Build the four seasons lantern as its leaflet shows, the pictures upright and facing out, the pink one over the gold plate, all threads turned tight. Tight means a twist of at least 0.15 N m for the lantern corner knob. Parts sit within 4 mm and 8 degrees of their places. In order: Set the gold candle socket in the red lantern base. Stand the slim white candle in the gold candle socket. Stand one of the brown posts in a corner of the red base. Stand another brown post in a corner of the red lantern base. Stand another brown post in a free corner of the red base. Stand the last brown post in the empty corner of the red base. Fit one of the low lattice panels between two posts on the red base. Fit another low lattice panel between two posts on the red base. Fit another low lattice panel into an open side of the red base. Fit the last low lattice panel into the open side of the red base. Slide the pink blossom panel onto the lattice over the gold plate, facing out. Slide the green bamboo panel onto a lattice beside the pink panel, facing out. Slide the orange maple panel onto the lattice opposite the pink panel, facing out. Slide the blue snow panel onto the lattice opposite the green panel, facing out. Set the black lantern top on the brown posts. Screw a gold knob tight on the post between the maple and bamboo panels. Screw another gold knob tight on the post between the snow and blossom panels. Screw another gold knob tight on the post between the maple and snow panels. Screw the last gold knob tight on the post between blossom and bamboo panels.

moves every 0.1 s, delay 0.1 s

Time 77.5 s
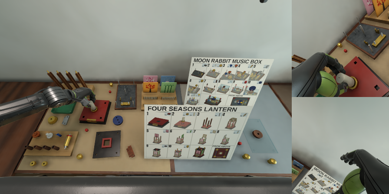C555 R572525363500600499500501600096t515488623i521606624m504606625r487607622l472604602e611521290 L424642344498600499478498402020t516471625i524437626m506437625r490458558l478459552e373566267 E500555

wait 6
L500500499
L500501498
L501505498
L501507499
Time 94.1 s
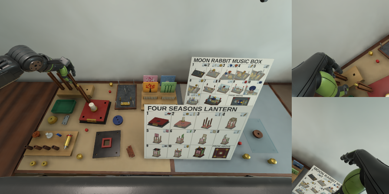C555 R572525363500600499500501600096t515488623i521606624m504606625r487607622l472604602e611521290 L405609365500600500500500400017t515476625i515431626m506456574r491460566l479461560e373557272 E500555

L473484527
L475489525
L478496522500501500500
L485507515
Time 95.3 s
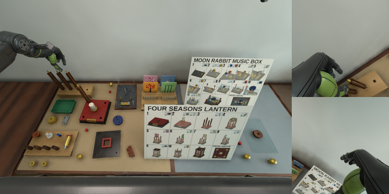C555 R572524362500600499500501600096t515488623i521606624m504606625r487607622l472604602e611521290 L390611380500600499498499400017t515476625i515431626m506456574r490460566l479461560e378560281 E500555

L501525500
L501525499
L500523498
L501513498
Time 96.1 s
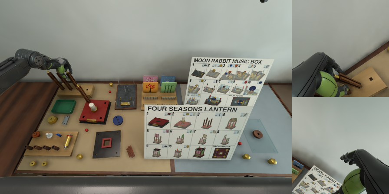C555 R572525362500600499500501600096t515488623i521606624m504606625r487607622l472604602e611521289 L390625380500600500498500400015t515474625i515432626m506456574r490460566l479461560e380565282 E500555

Lt500494500i500506500
Lt499495500i500507500
Lt500496500i501506500
Lt500495500i501507500
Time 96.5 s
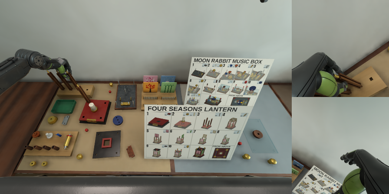C555 R572525362500600499500501600096t515488623i521606624m504606625r487607622l472604602e611521289 L390625380500600500498500400006t515468625i515439626m506456574r490460566l479461560e380565282 E500555

Lt501496499i501505499
Lt501491497i501510496m500501498r500499498l500499498
Lt501486495i502514494m500500497r500500497l501500497
Lt501485495m500500497l501499497
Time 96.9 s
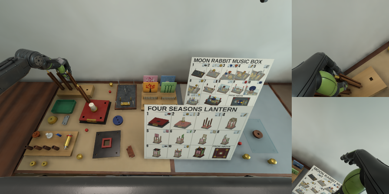C555 R572525362500600499500501600096t515488623i521606624m504606625r487607622l472604602e611521289 L390625380500600500498500400003t515467624i516442626m506456572r491460564l479461558e380565282 E500555

L501497499i502513495m500500497r500500497l501499497
L501490499m500500497r500500497
L500482499m500500497l500500498
L500478499m500500497r499500497l500500498
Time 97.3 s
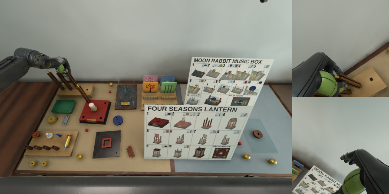C555 R572525362500600499500501600096t515488623i521606624m504606625r487607622l472604602e611521289 L390623380500600500498500400003t515467624i516442625m507456569r491460561l479460555e380564282 E500555

L501479499
L501487499m500500497r500499497l500499498
hold
L500498499m500500497r500499498l500499498
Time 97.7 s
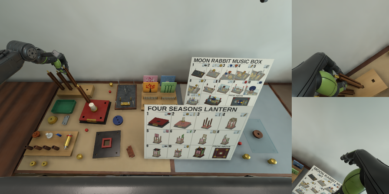C555 R572525362500600499500501600096t515488623i521606624m504606625r487607622l472604602e611521289 L390617380500600500498500400003t515467624i516442625m507456565r490459558l479459552e379562281 E500555

hold
hold
Lt502486495m500499499r500498499
L504492497
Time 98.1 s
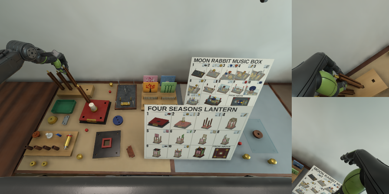C555 R572525362500600499500501600096t515488623i521606624m504606625r487607622l472604602e611521289 L390616380500600500498500400003t515466624i516442625m507455563r490459556l478458551e379562281 E500555

L509481494
L518474489
L528473484
L536475480
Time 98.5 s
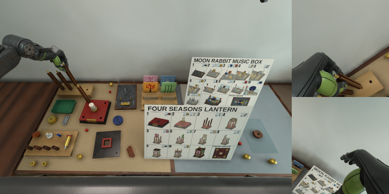C555 R572525362500600499500501600096t515488623i521606624m504606625r487607622l472604602e611521289 L397608376500600500498500400003t515466624i516441625m507455563r490457556l478458551e377559279 E500555

L540478478e496491495
L541482476
L541484476
L543488476
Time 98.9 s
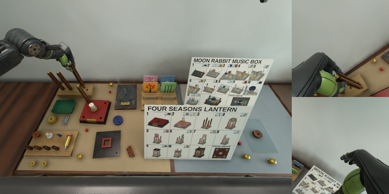C555 R572525362500600499500501600096t515488623i521606624m504606625r487607622l472604602e611521289 L414600367500600500498500400003t515466624i516441625m507455563r490457556l478458551e375556277 E500555

L544493476
L542503477
L537516479
L528525483
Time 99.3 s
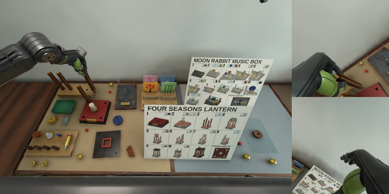C555 R572525362500600499500501600096t515488623i521606624m504606625r487607622l472604602e611521290 L431602358499600500499500400003t515466624i516441625m507455563r490457556l478458551e376558279 E500555

L518530489e504511504
L509529494499501499500e503509502
L504527496e502508501
L502518498
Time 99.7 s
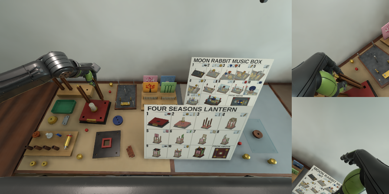C555 R572525362500600499500501600096t515488623i521606624m504606625r487607622l472604602e611521289 L437614355500600499498499400003t515466624i516441625m507455563r490457556l478458551e378562280 E500555

L501508499
hold
hold
hold
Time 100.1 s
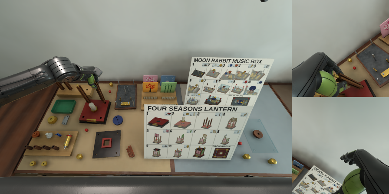C555 R572524362500600499500501600096t515488623i521606624m504606625r487607622l472604602e611521290 L437616355500600499498499400003t515466624i516441625m507455563r490457556l478458551e378563280 E500555

L499502499501500500500
L499505499502500500500
L500506499502500500500
L500505500502500500500
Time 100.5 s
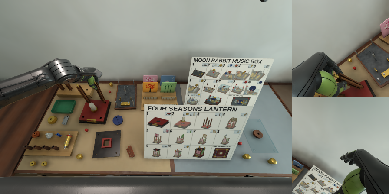C555 R572524362500600499500501600096t515488623i521606624m504606625r487607622l472604602e611521290 L437618355500600501498501400003t515466624i516441625m507455563r490457556l478458551e378564280 E500555

L500503500
L500501499
hold
hold
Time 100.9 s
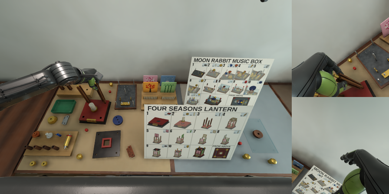C555 R572524362500600499500501600096t515488623i521606624m504606625r487607622l472604602e611521290 L437619355500600502498502400003t515466624i516441625m507455563r490457556l478458551e378564279 E500555

L500499499
L500500499
L500504499
L500508499
hold
L500501499
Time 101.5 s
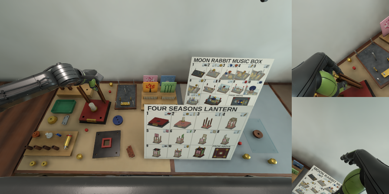C555 R572524362500600499500501600096t515488623i521606624m504606625r487607622l472604602e611521290 L437622355500600502498502400003t515466624i516441625m507455563r490457556l478458551e378565279 E500555

hold
hold
L500503499
L500507499
L500509500
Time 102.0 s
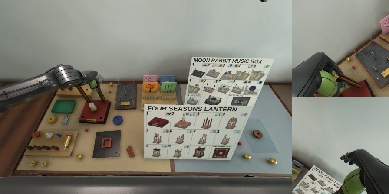C555 R572524362500600499500501600096t515488623i521606624m504606625r487607622l472604602e611521290 L437623355500600502498502400003t515466624i516441625m507455563r490457556l478458551e378566279 E500555

L500509500
hold
L500501499
hold
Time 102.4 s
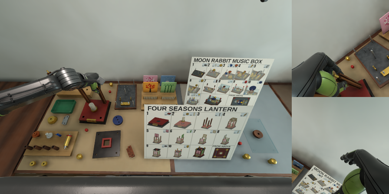C555 R572524362500600499500501600096t515488623i521606624m504606625r487607622l472604602e611521290 L437626356500600502498502400005t515467624i516441626m507455563r490457556l478458551e379567280 E500555

hold
Lt501493498i501507498
L500499499t500500501i500501500
Lt500502500i500498500
L500499499t500504500i499496500
Lt500507499i499492499m500500502r500501502l500501501
Lm500502506r500503503l501503503
Lt500502500i500496500m500501504r500502506l500502505
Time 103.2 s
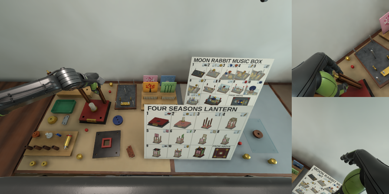C555 R572524362500600499500501600096t515488623i521606624m504606625r487607622l472604602e611521290 L437626356500600502498502400014t515474624i515434625m507456565r491459558l478460552e379567279 E500555

Lm500502505r500501504
Lm500502504r500500503l500500502
Lm500501504r500500502l501500502
Lr500500502
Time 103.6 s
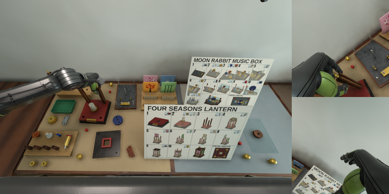C555 R572524362500600499500501600096t515488623i521606624m504606625r487607622l472604602e611521290 L437626356500600502498502400013t515473624i515432626m507458571r491460563l479461557e379567280 E500555

Lm499499502r500500502l500500502
Lr500500502l500500502
L500492499m500499502
L500481499r499500502
L500473499l500500501
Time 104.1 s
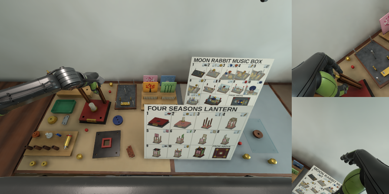C555 R572524362500600499500501600096t515488623i521606624m504606625r487607622l472604602e611521290 L437623356500600502498502400014t515473624i515432626m507457574r490460565l479461559e378566279 E500555

L500471499
L493475502t501502500i500498500
L480481507
L467487512t500502500i500499500
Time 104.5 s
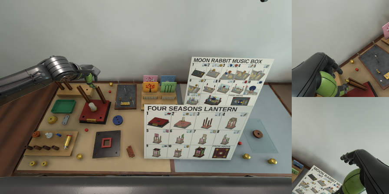C555 R572524362500600499500501600096t515488623i521606624m504606625r487607622l472604602e610521290 L433613357500600502498502400016t515475624i515431626m507457574r490460566l478461560e377562278 E500555

L458487516500499500500e493487491
L453487519
L451486520499500500500
L451488519
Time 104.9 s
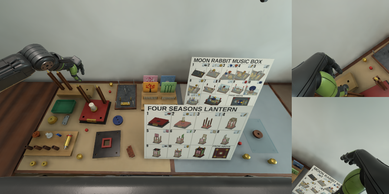C555 R572525362500600499500501600096t515488623i521606624m504606625r487607622l472604602e611521290 L414608365500600501498501400017t515476624i515431626m507457574r490460566l478461560e374557274 E500555

L451488519
L451489519
L452490519500499501500
L455494518
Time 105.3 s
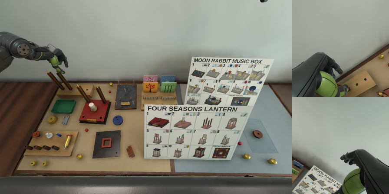C555 R572525362500600499500501600096t515488623i521606624m504606625r487607622l472604602e611521290 L393604374501600500499500400017t515476624i515431626m507457574r490460566l478461560e374556275 E500555

L461499515
L469505512500500501500
L478512508
L487512504
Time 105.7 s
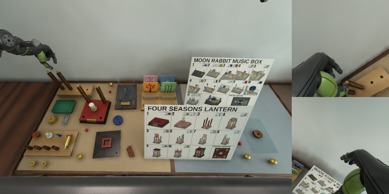C555 R572525362500600499500501600096t515488623i521606624m504606625r487607622l472604602e611521289 L380605379500600500499500400017t515476624i515431626m507457574r490460566l478461560e376557279 E500555

L495506501
hold
L501498499500500500500
hold
hold
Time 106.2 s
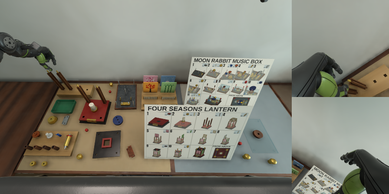C555 R572525362500600499500501600096t515488623i521606624m504606625r487607622l472604602e611521289 L377608380500600500498500400017t515476624i515431626m507457574r490460566l478461560e378558281 E500555

L502510500
L502521501e504505505
L501526500
L501525500
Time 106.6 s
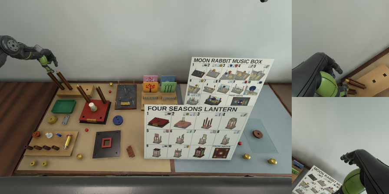C555 R572525362500600499500501600096t515488623i521606624m504606625r487607622l472604602e611521289 L377614381500600500498500400017t515476624i515431626m507457574r490460566l478461560e379560282 E500555

L501525499
L501522498
L501513498
hold
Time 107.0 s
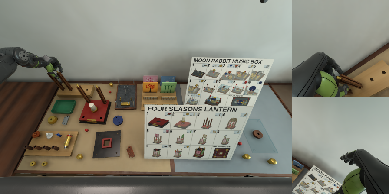C555 R572525362500600499500501600096t515488623i521606624m504606625r487607622l472604602e611521289 L378625380500600499498499400017t515476624i515431626m507457574r490460566l478461560e380564282 E500555

hold
L500498499t500495500i500505500
hold
Li500506500
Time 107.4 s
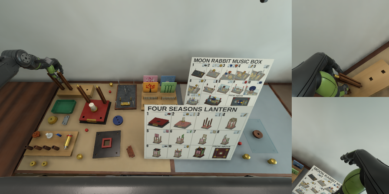C555 R572525362500600499500501600096t515488623i521606624m504606625r487607622l472604602e611521289 L377625381500600500498500400012t515472624i515434626m507457574r490460566l478461560e380564282 E500555

Lt500496500i500506500
Li500506500
Lt500497500i501506500
Lt500496500i501506500
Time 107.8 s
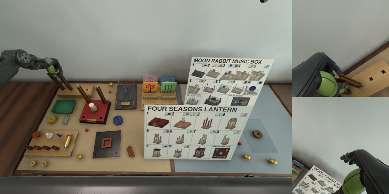C555 R572525362500600499500501600096t515488623i521606624m504606625r487607622l472604602e611521289 L377625381500600500498500400005t515469624i516440626m507457574r490460566l478461560e380564282 E500555

Lt500497499i501504498r500500499
Lt500491497i501509496m500500498r500500497l501499498
Lt501486495i502513494m500500497
L501497499m500500497r500500497l501500497
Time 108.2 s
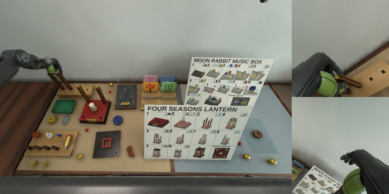C555 R572525362500600499500501600096t515488623i521606624m504606625r487607622l472604602e611521289 L377625381500600500498500400004t515468624i516442625m507456573r490460565l479461559e380564282 E500555

L501490499t502486496i502513496m500500497r500500497l501500498
L501482499t502487496m500500497r500500497l501500498
L501478499m500500497r500500497l500500498
L501480499
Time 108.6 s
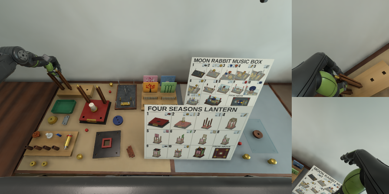C555 R572525362500600499500501600096t515488623i521606624m504606625r487607622l472604602e611521289 L377619381500600500499500400003t515468624i516442626m507456569r490460561l479460555e379562282 E500555

L501487499i502513495m500500497r500499497l500500498
hold
Lm500500497r500499498l500499498
hold
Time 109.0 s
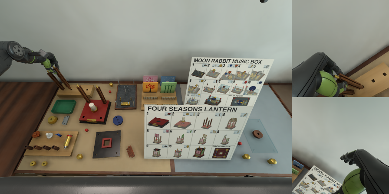C555 R572525362500600499500501600096t515488623i521606624m504606625r487607622l472604602e611521289 L377616381500600500499500400003t515468624i516443625m507456566r490459558l478460553e379561281 E500555

L501497498m500499497r500499498l500499498
L503486495
L506474490
L513470480r500498499l500499499
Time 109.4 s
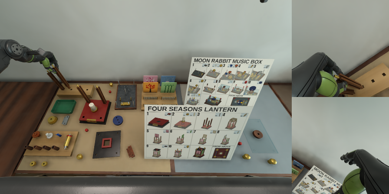C555 R572525362500600499500501600096t515488623i521606624m504606625r487607622l472604602e611521289 L379612379500600500498500400004t515468624i516443625m507455563r490458556l478459551e377559279 E500555

L520472470
L525479462
L527486459500501499500
L528493458
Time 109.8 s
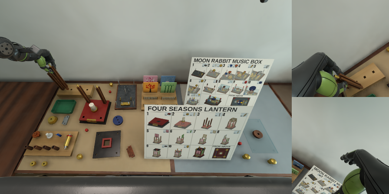C555 R572525362500600499500501600096t515488623i521606624m504606625r487607622l472604602e611521289 L387603367500600500498500400004t515468624i516443625m507455563r490457556l478458551e372556270 E500555

L529497458
L529501458
L529503458
L528508459500501499500
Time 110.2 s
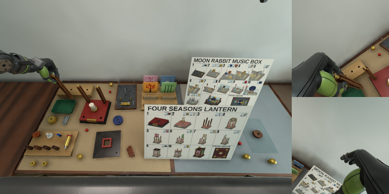C555 R572525363500600499500501600096t515488623i521606624m504606625r487607622l472604602e611521290 L399603349500600500498500400004t515468624i516443625m507455563r490457556l478458550e367552256 E500555

L526512462
L521517468
L516521476
L510523485
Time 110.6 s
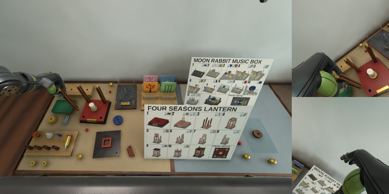C555 R572525363500600499500501600096t515488623i521606624m504606625r487607622l472604602e611521290 L409610334501600501497501400004t515468624i516443625m507455563r490457556l478458550e366549247 E500555

L505521492
L503512496
hold
L501499499
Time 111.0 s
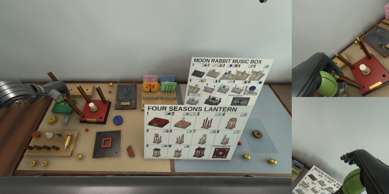C555 R572525363500600499500501600096t515488623i521606624m504606625r487607622l472604602e611521290 L411616332501600501497501400004t515468624i516443625m507455563r490457556l478458550e366549247 E500555

hold
L500499499501500500500
L500502500
L499505501
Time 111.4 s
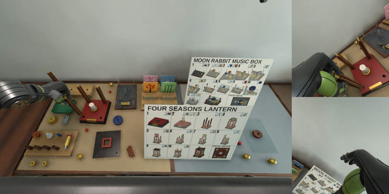C555 R572525363500600499500501600096t515488623i521606624m504606625r487607622l472604602e611521290 L411617332501600501497501400004t515468624i516443625m507455563r490457556l478458550e366549247 E500555

L500506502
L500506502
hold
L500500499
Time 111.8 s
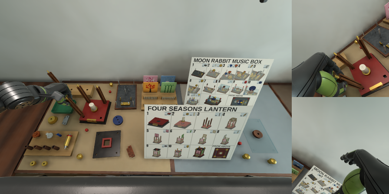C555 R572525363500600499500501600096t515488623i521606624m504606625r487607622l472604602e611521290 L410619333501600501497501400004t515468624i516443625m507455563r490457556l478458550e366551248 E500555

hold
hold
hold
hold
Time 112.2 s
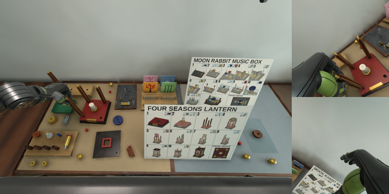C555 R572525363500600499500501600096t515488623i521606624m504606625r487607622l472604602e611521290 L410619333501600501497501400004t515468624i516443625m507455563r490457556l478458550e366550248 E500555

L501499498
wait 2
L500498498
Lt503487496
hold
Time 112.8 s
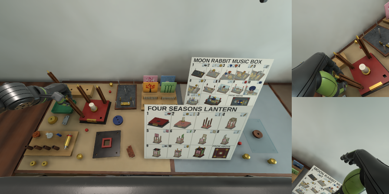C555 R572525363500600499500501600096t515488623i521606624m504606625r487607622l472604602e611521290 L410619332501600501497501400004t515468624i516443625m507455563r490457556l478458550e366550247 E500555

hold
hold
L501499499
hold
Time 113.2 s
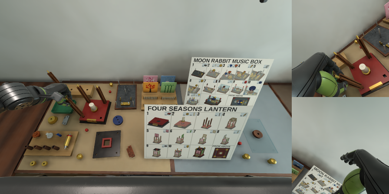C555 R572525363500600499500501600096t515488623i521606624m504606625r487607622l472604602e611521290 L410619332501600501497501400004t516468624i516443625m507455563r490457556l478458550e366550248 E500555

L501499499
hold
L501499499
hold
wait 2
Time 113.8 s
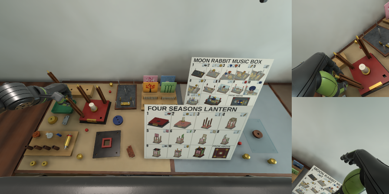C555 R572525363500600499500501600096t515488623i521606624m504606625r487607622l472604602e611521290 L410619332501600501497501400004t516468624i516443625m507455563r490457556l478458550e366550248 E500555

L500499499
hold
Lt500486496
L500499499
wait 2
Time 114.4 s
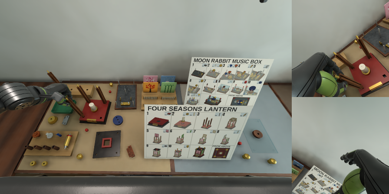C555 R572525363500600499500501600096t515488623i521606624m504606625r487607622l472604602e611521290 L410619332501600501497501400004t515468624i516443625m507455563r490457556l478458550e366550248 E500555

L500499499
hold
hold
L500498499
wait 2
L500499499
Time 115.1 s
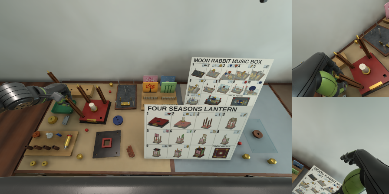C555 R572525363500600499500501600096t515488623i521606624m504606625r487607622l472604602e611521290 L410619332501600501497501400004t515468624i516443625m507455563r490457556l478458550e366550247 E500555

hold
hold
hold
L500499500
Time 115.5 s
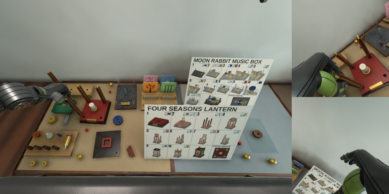C555 R572525363500600499500501600096t515488623i521606624m504606625r487607622l472604602e611521290 L410619332501600501497501400004t515468624i516443625m507455563r490457556l478458550e366550247 E500555

hold
hold
hold
hold
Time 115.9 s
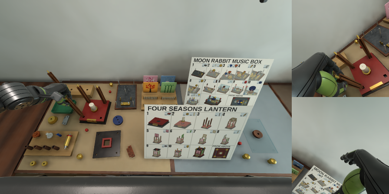C555 R572525363500600499500501600096t515488623i521606624m504606625r487607622l472604602e611521290 L410619333501600501497501400004t515468624i516443625m507455563r490457556l478458550e366550248 E500555

L500500500
L500504500
L501507499
L501505499
Lt502487496
